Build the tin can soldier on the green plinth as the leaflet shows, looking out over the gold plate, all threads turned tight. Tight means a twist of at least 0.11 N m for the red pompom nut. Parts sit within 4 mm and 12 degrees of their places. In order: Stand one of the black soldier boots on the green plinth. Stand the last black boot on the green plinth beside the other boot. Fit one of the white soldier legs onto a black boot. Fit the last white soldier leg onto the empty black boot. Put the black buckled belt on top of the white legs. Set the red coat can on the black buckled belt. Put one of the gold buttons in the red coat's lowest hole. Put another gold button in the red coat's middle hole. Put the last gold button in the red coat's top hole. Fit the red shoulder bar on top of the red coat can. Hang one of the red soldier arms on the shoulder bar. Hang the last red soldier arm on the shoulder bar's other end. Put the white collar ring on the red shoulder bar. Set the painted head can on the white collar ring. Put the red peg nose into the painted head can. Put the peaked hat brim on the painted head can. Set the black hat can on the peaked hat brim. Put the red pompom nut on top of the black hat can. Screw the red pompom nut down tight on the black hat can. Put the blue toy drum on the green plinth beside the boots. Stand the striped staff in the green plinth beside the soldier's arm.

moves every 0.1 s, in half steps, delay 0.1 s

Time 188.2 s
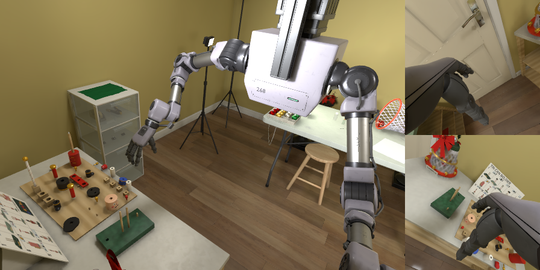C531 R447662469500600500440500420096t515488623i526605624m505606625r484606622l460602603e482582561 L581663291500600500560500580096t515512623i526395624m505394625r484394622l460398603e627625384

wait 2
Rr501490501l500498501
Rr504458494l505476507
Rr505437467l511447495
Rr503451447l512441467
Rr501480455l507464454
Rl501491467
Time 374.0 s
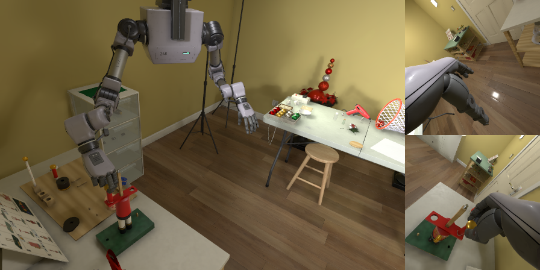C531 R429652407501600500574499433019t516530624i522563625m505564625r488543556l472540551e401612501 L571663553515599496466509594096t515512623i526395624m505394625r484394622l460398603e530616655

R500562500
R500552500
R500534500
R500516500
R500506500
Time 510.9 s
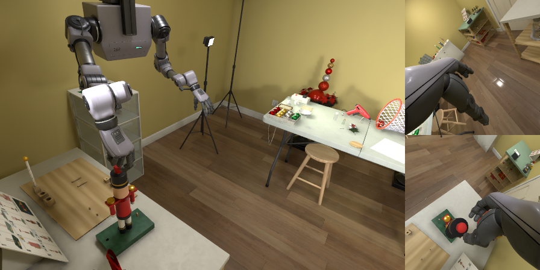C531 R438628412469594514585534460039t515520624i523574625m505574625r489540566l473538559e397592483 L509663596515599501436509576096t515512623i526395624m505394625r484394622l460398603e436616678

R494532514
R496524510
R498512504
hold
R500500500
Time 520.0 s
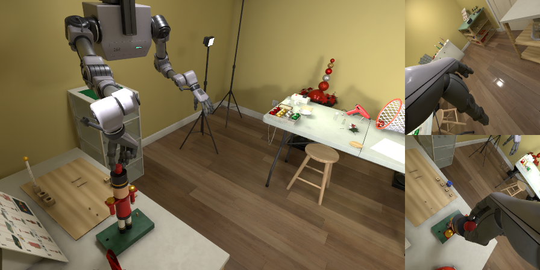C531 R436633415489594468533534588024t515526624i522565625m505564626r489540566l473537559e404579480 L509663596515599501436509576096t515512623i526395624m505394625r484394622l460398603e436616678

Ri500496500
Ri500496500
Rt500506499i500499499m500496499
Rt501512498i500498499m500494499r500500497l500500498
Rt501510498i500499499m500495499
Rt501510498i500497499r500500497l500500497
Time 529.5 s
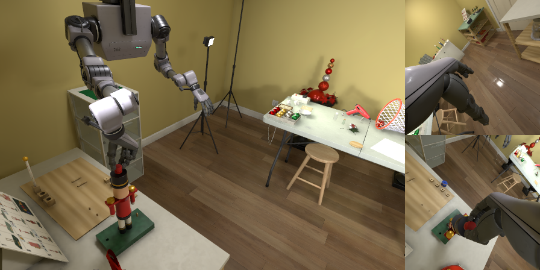C531 R436633415482594471551534579020t515528624i522562625m505564625r488541558l473538553e402581480 L509663596515599501436509576096t515512623i526395624m505394625r484394622l460398603e436616678

R504504498500564500500t503527490
R502504498500564500500r500501499l500501499
R502504498500562500500r500501499
R502504496500564500500
R500504496500562502500
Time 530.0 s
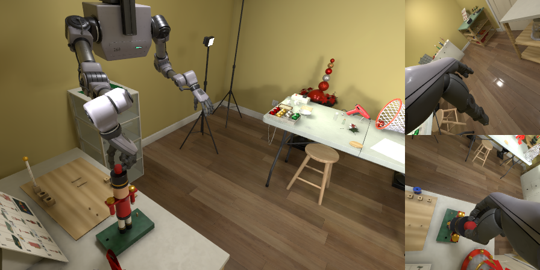C531 R436633415470594484584534543019t515529624i522562625m505564625r488542556l472539551e399587481 L509663596515599501436509576096t515512623i526395624m505394625r484394622l460398603e436616678

R500504498500564502500
R500504498500564500500
R498504496500564500500
R498504496500562502500
R498504498500562502500
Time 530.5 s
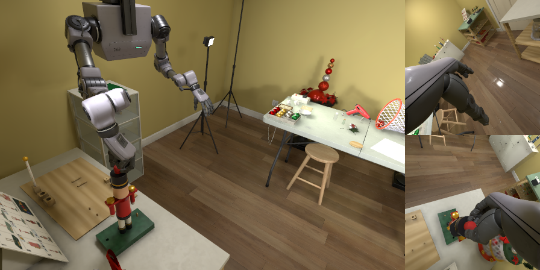C531 R436633415467594504594533489019t515529624i522562625m505564625r488543555l472539551e396594483 L509663596515599501436509576096t515512623i526395624m505394625r484394622l460398603e436616678

R498504498500562500500
R498504496500562500500
R498504498502562502500
R498504498502564502500
R496504498500564502500
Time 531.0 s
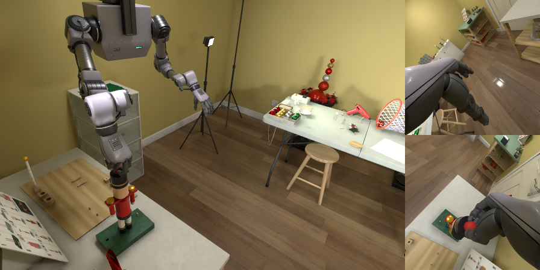C531 R437633414474594522572534439019t515529624i522562625m505564625r488543555l472539551e395598486 L509663596515599501436509576096t515512623i526395624m505394625r484394622l460398603e436616678

R496504500500564500500
R496504500500562500500t504527490i499487495m500486494l500501499
R496504500502562502500
R496504500502564502500
R496504502502564500500
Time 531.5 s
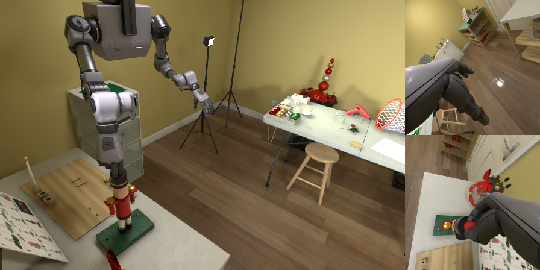C531 R436634414493594533520534408019t515528624i522562625m505564625r488543555l472540551e397600489 L509663596515599501436509576096t515512623i526395624m505394625r484394622l460398603e436616678

R496504502500562500500
R496504502500564500500
R496504502502564500500
R496504504502562500500
R498504504502564500500
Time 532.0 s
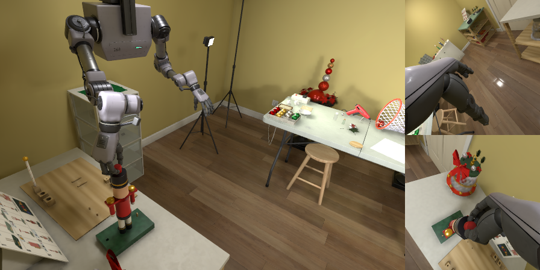C531 R436634414513594531465534413019t515528624i522562625m505564625r488543555l472540550e400599490 L509663596515599501436509576096t515512623i526395624m505394625r484394622l460398603e436616678

R498504504502562500500
R498504504502562500500
R498504506500562500500
R498504506500562500500
R498504506502562500500
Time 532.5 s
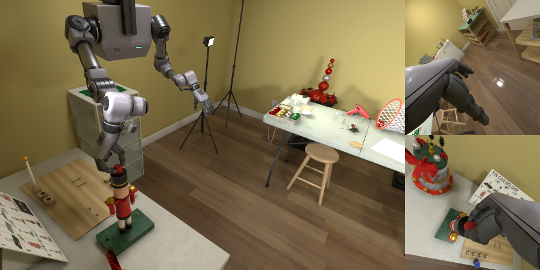C531 R435634414528594519422534447019t515528624i522562625m505564625r488543555l472540550e404595489 L509663596515599501436509576096t515512623i526395624m505394625r484394622l460398603e436616678

R500504506502562500500
R500504506502564500500
R500504506502564500500
R500504506500556498500
R500502506500546498500
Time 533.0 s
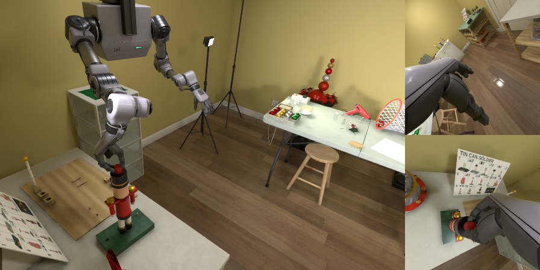C531 R435634414534594501406534499019t515528624i522562625m505564625r488543555l472540550e406589487 L509663596515599501436509576096t515512623i526395624m505394625r484394622l460398603e436616678

R502502504500532500500
R502502502500514500500
Rt503524492i499489497m500487495
Rt503527490i499488496m500486494
hold
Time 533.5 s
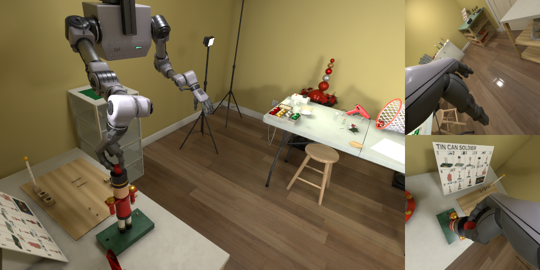C531 R435634414533594494407534516019t515528624i522562625m505564625r488543555l472540550e407587486 L509663596515599501436509576096t515512623i526395624m505394625r484394622l460398603e436616678

Rt501514496i500494498m500493497
Rt500499500i500500499m500499500
Ri500501500m500501500
hold
Rt500501500i500501500m500502500
Rt500499500i500501500
Rt500496500i501505500m500505500r500500501
Rt500492499i501510500m500508500r500498505l500499504
Rt500495500i501508500m500506500r500497506
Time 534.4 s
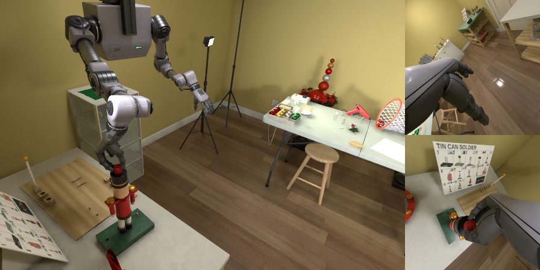C531 R435634414534594494407534516032t515522624i522569625m505570625r488542557l472540551e407587486 L509663596515599501436509576096t515512623i526395624m505394625r484394622l460398603e436616678

Rr500498506l500499504
Rr500500505l500499504
Rr500500504l500499504
R500498498500486500500l500499504
R500494496500462500500
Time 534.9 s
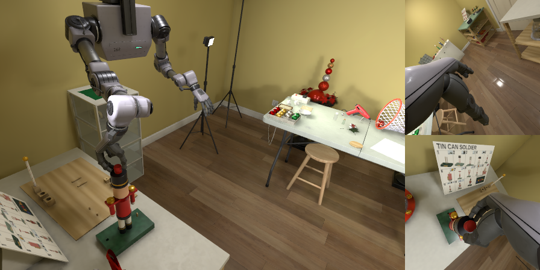C531 R435634414534594495407534515038t515520624i523574625m505573625r489540565l473538558e407587486 L509663596515599501436509576096t515512623i526395624m505394625r484394622l460398603e436616678

R502494496500434500500r500500501
R502498496500410500500
R504500494500398500500
R504500494500394500500
R506500496500394500500
